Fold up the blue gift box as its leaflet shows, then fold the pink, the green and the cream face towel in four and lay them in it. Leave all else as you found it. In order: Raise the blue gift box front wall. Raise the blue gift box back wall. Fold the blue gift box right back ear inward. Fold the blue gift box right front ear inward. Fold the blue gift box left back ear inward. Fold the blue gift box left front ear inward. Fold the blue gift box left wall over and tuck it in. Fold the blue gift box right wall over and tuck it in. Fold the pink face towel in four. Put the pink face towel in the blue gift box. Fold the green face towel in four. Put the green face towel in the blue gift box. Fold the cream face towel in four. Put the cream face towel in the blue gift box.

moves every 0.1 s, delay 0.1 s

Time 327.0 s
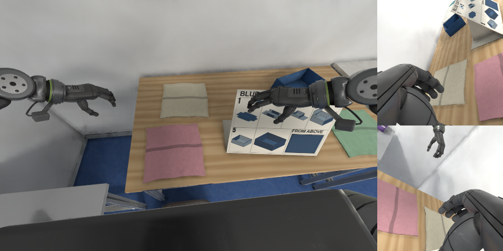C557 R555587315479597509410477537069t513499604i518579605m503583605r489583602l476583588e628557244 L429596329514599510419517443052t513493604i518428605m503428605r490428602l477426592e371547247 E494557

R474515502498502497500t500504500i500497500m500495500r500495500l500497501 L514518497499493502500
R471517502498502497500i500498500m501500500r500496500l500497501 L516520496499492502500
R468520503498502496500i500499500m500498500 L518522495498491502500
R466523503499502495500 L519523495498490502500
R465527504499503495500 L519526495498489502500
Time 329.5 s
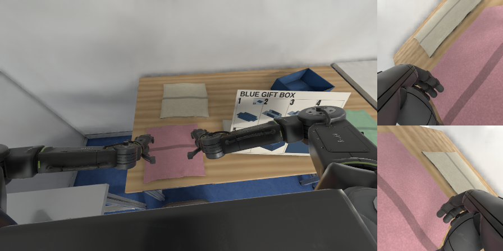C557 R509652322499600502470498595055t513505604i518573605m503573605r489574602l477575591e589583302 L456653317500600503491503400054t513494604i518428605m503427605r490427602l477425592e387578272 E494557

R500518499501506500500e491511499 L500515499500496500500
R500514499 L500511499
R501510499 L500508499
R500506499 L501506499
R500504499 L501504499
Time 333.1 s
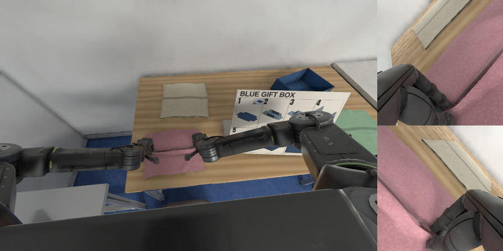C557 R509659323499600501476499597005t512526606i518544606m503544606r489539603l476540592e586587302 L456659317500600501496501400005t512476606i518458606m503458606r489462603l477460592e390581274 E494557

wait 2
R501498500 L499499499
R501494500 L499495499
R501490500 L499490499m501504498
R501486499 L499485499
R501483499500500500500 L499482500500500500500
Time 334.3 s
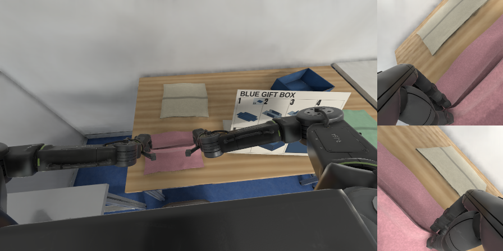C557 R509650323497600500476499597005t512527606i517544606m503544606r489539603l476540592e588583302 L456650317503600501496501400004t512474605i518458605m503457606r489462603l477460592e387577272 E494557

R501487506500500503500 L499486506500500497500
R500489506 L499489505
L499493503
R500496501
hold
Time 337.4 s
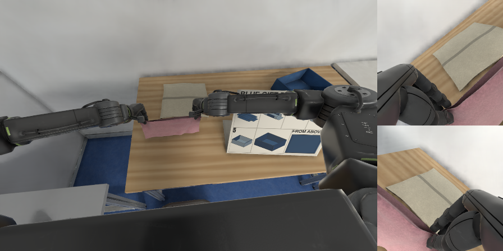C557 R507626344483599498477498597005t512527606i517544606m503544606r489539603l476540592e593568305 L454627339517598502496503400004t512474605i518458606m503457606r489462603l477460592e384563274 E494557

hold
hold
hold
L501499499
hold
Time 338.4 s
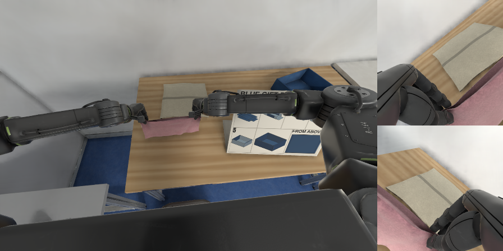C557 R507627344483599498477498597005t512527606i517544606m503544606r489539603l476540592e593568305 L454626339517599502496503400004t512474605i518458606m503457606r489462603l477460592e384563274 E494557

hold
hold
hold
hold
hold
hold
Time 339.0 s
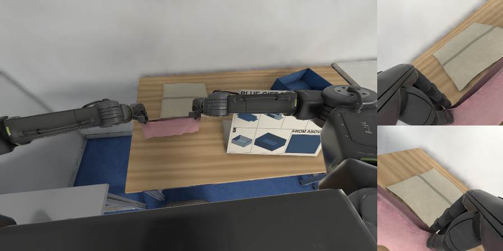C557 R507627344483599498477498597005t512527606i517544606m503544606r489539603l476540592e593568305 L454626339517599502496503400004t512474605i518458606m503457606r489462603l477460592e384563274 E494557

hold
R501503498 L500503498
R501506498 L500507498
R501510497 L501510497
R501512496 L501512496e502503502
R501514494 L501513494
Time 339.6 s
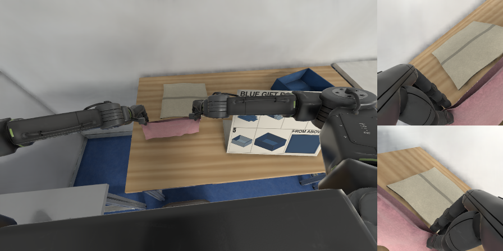C557 R507629344483599498476498597005t512527606i517544606m503544606r489539603l476540592e593569305 L454629338517598502496503400004t512474605i518458606m503457606r489462603l477460592e384564274 E494557

R501514492 L501513492
R501512488 L501511488500500501500
R502509485501500499500 L502509485
R502507482e502503498 L502507482501500502500
R502505480502500499500 L502506480
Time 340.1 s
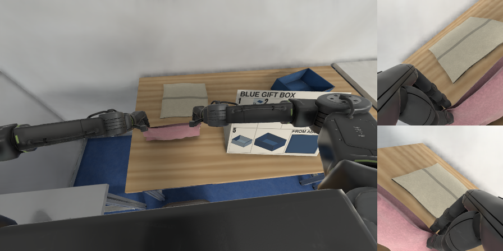C557 R507634340484599499477497597005t512527606i517544606m503544606r489539603l476540592e593573304 L454634334516599502496503400004t512474605i518458606m503457606r489462603l477460592e384566274 E494557

R502505479502500499500 L502505479501500502500
R502506478501500498500 L502505479
R502507478501500498500 L503507478501500502500
R502509479 L503509479
R502511480502500499500 L503512479501500502500
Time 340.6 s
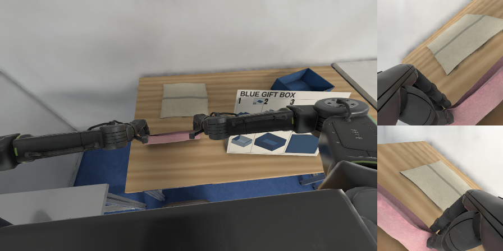C557 R508637332486599501477496597005t512528606i517544606m503545606r489539603l476540592e594575302 L455637327514599504496504400004t512474605i518458606m503457606r489462603l477460592e383569271 E494557

R502513481502500499500 L502513480501500502500
R502514481502500498500 L502514481502499502500e501509497
R502514481 L502514482
R502514482502501499500 L502514482502500502500
R502515483502501499500e497510496 L502515483
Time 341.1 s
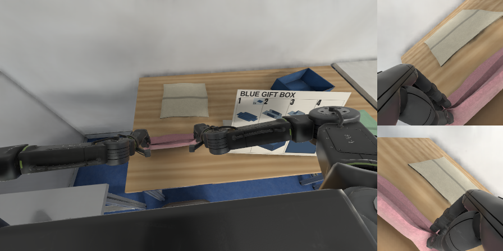C557 R509643324488599503477494597005t512528606i517544606m503545606r489539603l476540592e593580300 L456643318511599506497506400004t512474605i518458606m503457606r489462603l477460592e383573268 E494557

R502515484502500499500 L502515483502500502500
R502515485502500498500 L502515485
R502515486502500498500 L502515486502500502500
R501514486 L502514487
R501514487502500499500 L502514486501500502500
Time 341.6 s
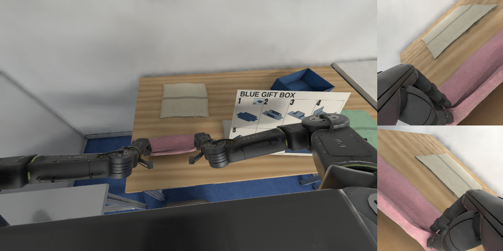C557 R510650317490599506477492597004t512528606i517545606m502545606r489539603l476540592e592586298 L457650312509599508497509400004t512473605i518458606m503457606r489462603l477460592e384578267 E494557

R501513487502500499500 L501513487501500502500
R502511488502500499500 L501512488
R502510489502500499500 L501510489502500501500
R502509490 L502509490
R501508491501500499500 L501508491501500501500
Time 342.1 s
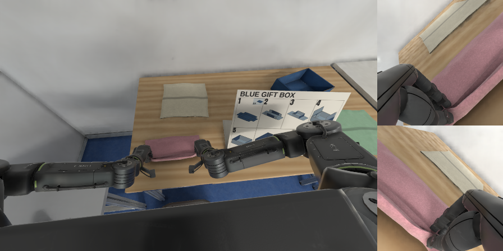C557 R510655313491599509477490597004t512528606i517545606m502545606r489539603l476540592e591590296 L457655308507599510496510401004t512473605i518457606m503457606r489461603l477460592e385583265 E494557

R501505494 L501505494
hold
hold
R500500499
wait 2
Rt501513496i500493498m501498499r500502500l499503501 Lt502487496i500506498m500501499r500497500l499497500
R500499499t501499499i501507501m501510501r499513502l497513503 L500499499t501500499i501491501m500489500r499487502l497486502
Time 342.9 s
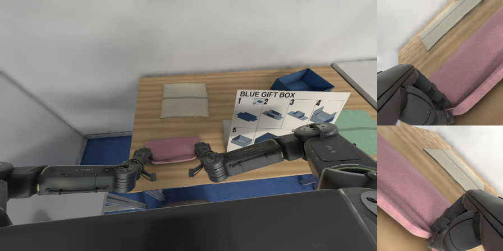C557 R510657311492599509477489597004t512528606i517545606m502545606r489539603l476540592e591592295 L457657305506599511496511401004t512473605i518457606m503457606r489461603l477460592e386584264 E494557

R501498499t501483499i500520501m501521500r499525501l498526502 L500498499t501516499i500478501m500476500r498474501l498473502
R501497499t500478499i500527499m500524499r499529500l501529500 L500497499t500521500i500472500m500475500r499470499l501470499
R501497499t500479499i500525498m500517499r501519498l502520498 Lt500520499i499476498m500482499r501478498
R500497499t500489499i500513497m500511499r502509498l501511498 L501497499m500490499
R500496500i500506498r501506499l502506498e499497504 L501496499t500504499r501495499
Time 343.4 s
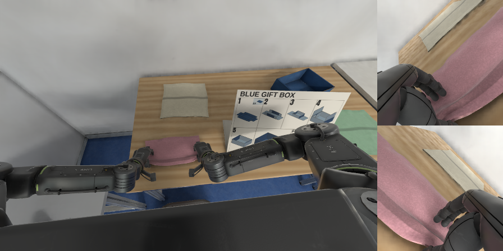C557 R510656311492599509477489597040t513512605i518564608m503566606r488565604l474567594e591592295 L457656305506599511496511401041t512488605i518436607m503433606r488434603l475432594e386584264 E494557

R500495500e499496504 L501495499t500501500l500495499e500497504
R500493500 L500493500
R500492499 L500491500
R500489499t500501500 L500489500i500501500
R500487500 L500487500
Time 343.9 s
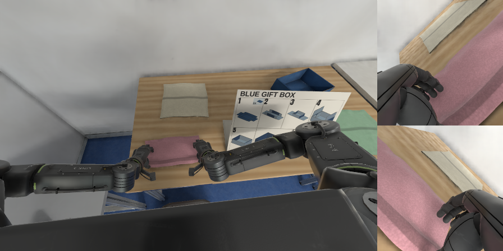C557 R510654311492599509477489597056t513505604i518573605m503573606r489573603l478572592e591590296 L457654305506599511496511401056t513495604i518426605m503427605r489426602l477426592e385582265 E494557

R500484502 L500484502
R500482504 L500481504
R500480506 L500480506
R500480508 L500480508
R499481509e501488507 L499481509
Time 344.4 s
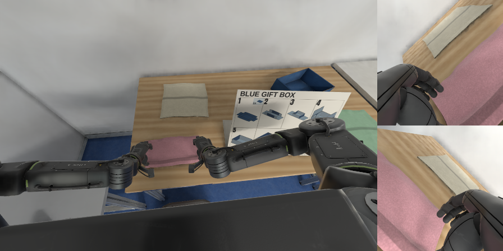C557 R510647312492599509477489597055t513506604i518573605m503573606r489573603l478572592e592588297 L457647307506599511496511401055t513495604i518427605m503427605r489426602l477426592e384580265 E494557

R499484509e500489507 L499484509
R499489507e500491506 L499489507
R500494503
hold
hold
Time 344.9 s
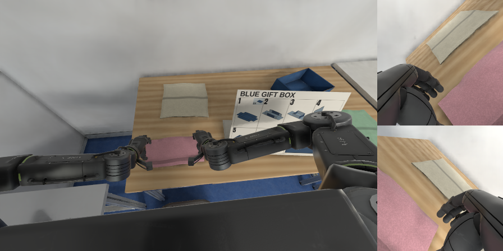C557 R510641316492599509477489597055t513506604i518573605m503573606r489573603l478572592e592584299 L457641310506599511496511401055t513495604i518427605m503427605r489426602l477426592e383576266 E494557

hold
R498500501500497500500 L497495501500502501500
R495500502500494499500 L494491504500504501500
R492499503500490499500 L490486506499506502500
R491499503500488499500 L489485507499507502500
R490499503499486499500 L487483507498508502500
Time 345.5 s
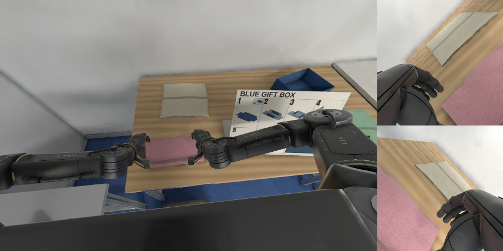C557 R508641317493599509471489595055t513506604i518573605m503573606r489573603l478572592e592583300 L455639312505599510492510401055t513495604i518427605m503427605r489426602l477426592e381574265 E494557

R489500503499485498500 L487481507498509502500
R488500503499484498500 L487479507498510502500e490475491
R488500503500484498500 L487478506498511502500
R488500503499483498500 L487477504498511502500
R487500502499482498500e494487510 L487477503498511503500
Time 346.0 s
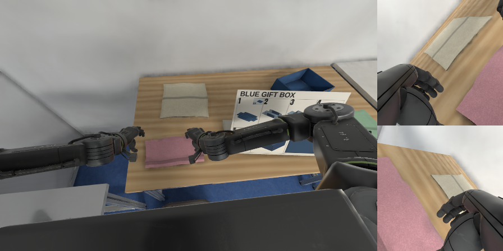C557 R503642318494600506451492587055t513506604i518573605m503573606r489573603l478572592e591579303 L449631315503600507479507403055t513495604i518427605m503427605r489426602l477426592e377564261 E494557

R487500502499481498500e491484512 L487476501498512502500
R487500502499480498500 L488476500499513501500
R487500502499480498500 L488476499499513501500
R487501501499480498500 L489475498499513501500
R487501501499480498500 L489475497498514501500
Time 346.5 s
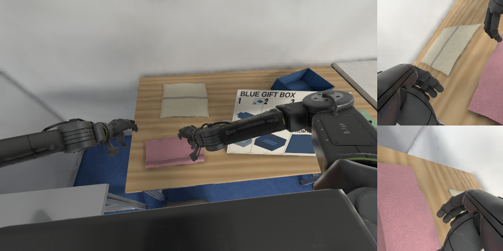C557 R498642319496600503428495569055t513506604i518573605m503573606r489573603l478572592e588573307 L444621315501600504461504408055t513495604i518427605m503427605r489426602l477426592e373556253 E494557

R488501500500479499500 L490474497498514501500
R487501498500479499500 L491474497499514500500
R486502496500479499500 L492473496499513501500
R486503495500480499500 L492472496499513501500
R486504493499480500500e476480513 L493471496498513501500
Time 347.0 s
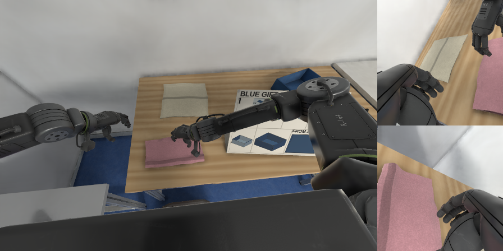C557 R492643319498600502412497547055t513506604i518573605m503573605r489573603l478572592e582567312 L439611315500600502445502417055t513495604i518427605m503427605r489426602l477426592e371552245 E494557

R487505493499481500500 L495470495499513500500
R488505493499481500500 L496468494499513500500
R490506494500482499500 L497467493500512500500
R492506494500482499500 L497467494500511500500
R494508495500483499500 L498469494500510500500
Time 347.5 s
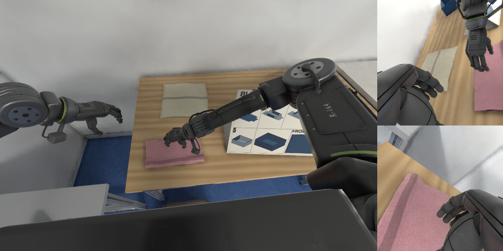C557 R486646317498600500401498516055t513506604i518573605m503573605r489573603l478572592e571559317 L436597312500600500429500430055t513495604i518427605m503427605r489426602l477426592e371549240 E494557

R495509496500484500500 L498470494499509500500
R497510497500486500500 L499472494499508500500
R499512498500488499500 L500474494499508500500
R500517499 L500477495500507500500
R501522499 L501480495500506500500
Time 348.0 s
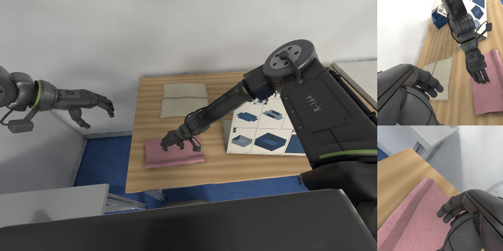C557 R484650315499600500400499493055t513506604i518573605m503573605r489573603l478572592e557551320 L435585310500600500420500440055t513495604i518427605m503427605r489426602l477426592e371548239 E494557

R501521499500499500500 L501487497
R502516499 L502493498
R501510499
R501507499
hold
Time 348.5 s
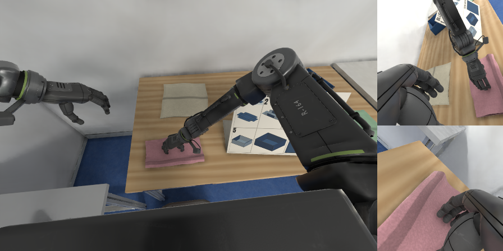C557 R484658315500600500401500490055t513506604i518573605m503573605r489573603l478572592e554556320 L435580309500600500417500445055t513495604i518427605m503427605r489426602l477426592e371547239 E494557

R501502499
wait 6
L502499499
hold
hold
Rt500500501i500500501
hold
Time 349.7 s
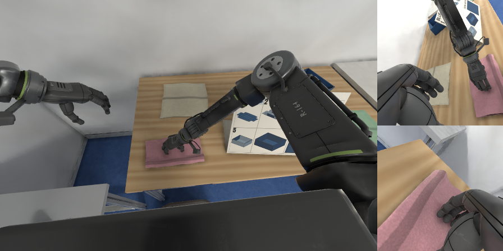C557 R484659315499600500401499490055t513505604i518573605m503573605r489573603l478572592e554558320 L435580309500600500417500444055t513495604i518427605m503427605r489426602l477426592e371547240 E494557

hold
Rt500503500i500497500m500495500r500495500l499499499
R501502499t500502499i500499499l499499499
Ri500499499m500495500l499499499
Rt500503500i500496500m500495500r500495500l499501499
Rt500505500i500495500m500495500r500495500l499502498
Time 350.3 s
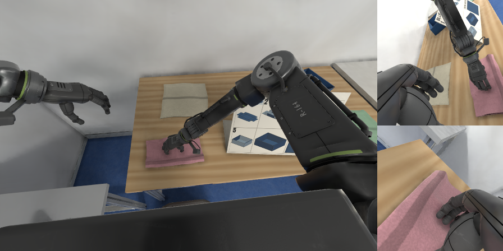C557 R484659315499600500401499490052t513506604i518571605m503570605r489569603l478569593e554558320 L435580309500600500417500444055t513495604i518427605m503427605r489426602l477426592e371547240 E494557

Rt500506500i500495500m500495500r500495500l499504498
Ri500495500m500495500r500494500l500507498
Rt500505500i500495500m500495500r500494499
Rt500505500i500495500m500495500r500494499
Rt500505500i500495500m500495500r500494500
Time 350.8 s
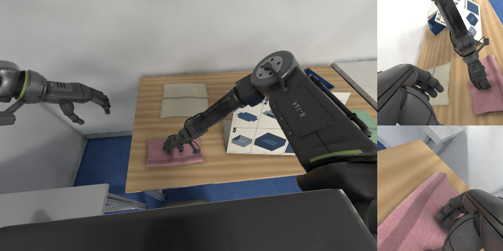C557 R484659315499600500401499490041t512510604i518565605m503563605r489561603l477575592e554558320 L435580309500600500417500444055t513495604i518427605m503427605r489426602l477426592e371547240 E494557

Rt500505500i500495500m500495500
Rt500505500i500495500m500495500r500495500
Rt500505500i500495500m500495500r500494500
Rt500505500i500495500m500495500r500494500
Rt500505500i500495500m500495500r500495500
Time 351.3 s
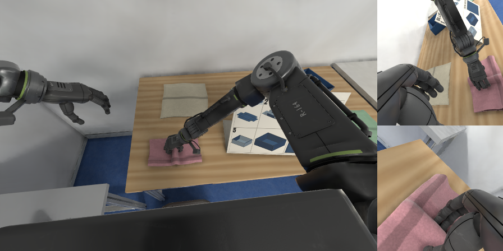C557 R484659315499600500401499490029t512515605i518558605m503556605r489554602l477576591e554558320 L435580309500600500417500444055t513495604i518427605m503427605r489426602l477426592e371547240 E494557

Rt500505500i500495500m500495500r500494500
Rt501505500i500494500m500495500r500494500
Rt501506500i500494500m500495500r500494500
Rt501506500i500494500m500495500r500494499
Rt500507500i500493500m500495500r500494499
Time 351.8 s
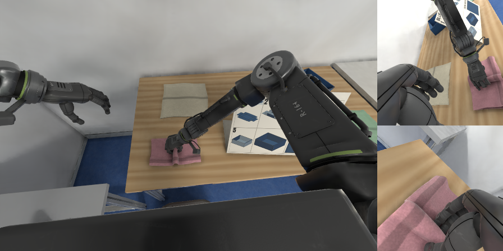C557 R484659316500600500401500490018t512520605i518551606m503550605r489545603l477576591e554558320 L435580309500600500417500444055t513495604i518427605m503427605r489426602l477426592e371547240 E494557

Rt500503500i500493500m500494500r500494500
Rt500503499i500491498m500494499
Ri500490497m500493499
Ri500495499m500493499
Ri500498499m500493499
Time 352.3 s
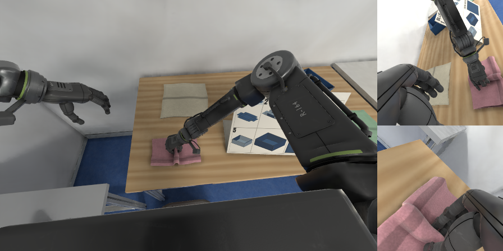C557 R483659316500600500401500490014t513518605i518544606m503544606r489539603l477576591e554557320 L435580309500600500417500444055t513495604i518427605m503427605r489426602l477426592e371547240 E494557

Rt500510499i499496499m500498499l500499500
Rt501515497i499494498m501497498
Rt501518496i499492497m501497497
Rm501496497l500499500
hold
